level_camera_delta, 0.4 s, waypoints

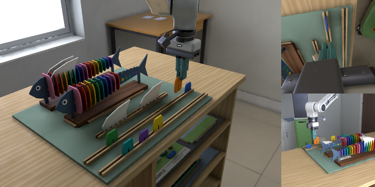R 127 361 791, 0 100 0, 79 1 -62, 3. Camera 1259, -1 48 88, 100 2 0

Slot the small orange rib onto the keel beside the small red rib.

R473441504499468500497
